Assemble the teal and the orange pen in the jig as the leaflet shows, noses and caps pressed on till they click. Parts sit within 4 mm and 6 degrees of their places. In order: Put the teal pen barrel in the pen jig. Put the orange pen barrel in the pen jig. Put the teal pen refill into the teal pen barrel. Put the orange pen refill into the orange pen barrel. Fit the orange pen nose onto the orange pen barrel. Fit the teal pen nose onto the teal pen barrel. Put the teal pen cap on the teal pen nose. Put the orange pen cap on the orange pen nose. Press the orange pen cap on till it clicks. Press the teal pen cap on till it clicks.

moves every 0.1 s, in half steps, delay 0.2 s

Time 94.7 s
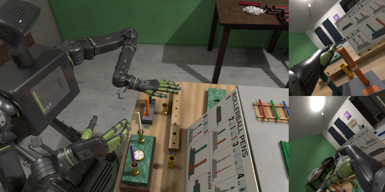C544 R466630353540499592589476461096t515488623i521606624m504606625r487607622l472604602e382700318 L512684425555583489418556511030t555396574i527356597m504346602r482355597l460377585e472646509

L502532502e502506496
L504538504
L504536504
L504536504498500498500
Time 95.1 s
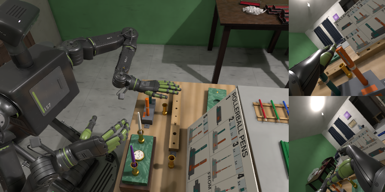C544 R465630353540499592589476461096t515488623i521606624m504606625r487607622l472604602e382701318 L512685425554583489417555512030t555396574i527356597m504346602r482355597l460377585e473646509

hold
hold
L506518504
L504504504
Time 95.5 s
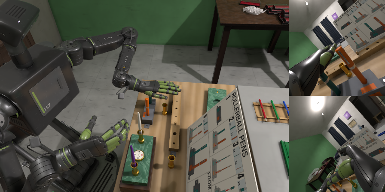C544 R465630353540499592589476461096t515488623i521606624m504606625r487607622l472604602e382701318 L512685425553584489416554512030t555396574i527356597m504346602r482355597l460377585e472646509

L500496504
L494492504
L492486503
L496480502
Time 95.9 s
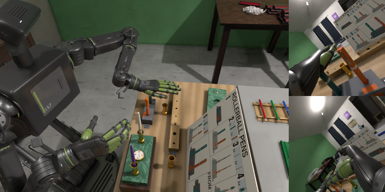C544 R466630353540499592589476461096t515488623i521606624m504606625r487607622l472604602e382701318 L511684426553584489417554512030t555396574i527356597m504346602r482355597l460377585e472646510

L498472498
L498464498
L494450504500508500500
L492446505502512498500
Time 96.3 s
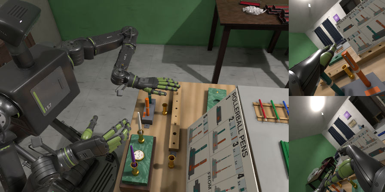C544 R466630353540499592589476461096t515488623i521606624m504606625r487607622l472604602e382701318 L511679426555583489418556511030t555396574i527356597m504346602r482355597l460377585e472644510

L494468504
L498490500500502500500
hold
hold
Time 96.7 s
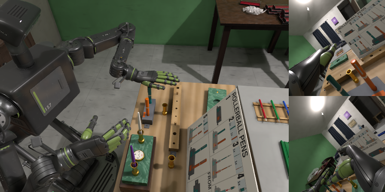C544 R466630354540499592589476461096t515488623i521606624m504606625r487607622l472604602e382701318 L510672427554583486419556516030t555396574i527356597m504346602r482355597l460377585e469641514

L498498500
hold
hold
hold
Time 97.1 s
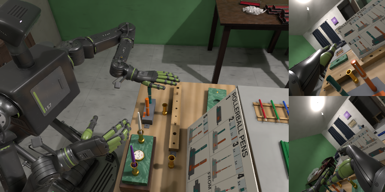C544 R466630353540499592589476461096t515488623i521606624m504606625r487607622l472604602e382701318 L510672427554583486419556516030t555396574i527356597m504346602r482355597l460377585e469641514

hold
hold
hold
hold
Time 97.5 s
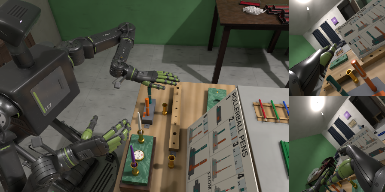C544 R466630353540499592589476461096t515488623i521606624m504606625r487607622l472604602e382701318 L510672427554583486419556516030t555396574i527356597m504346602r482355597l460377585e469641514

done
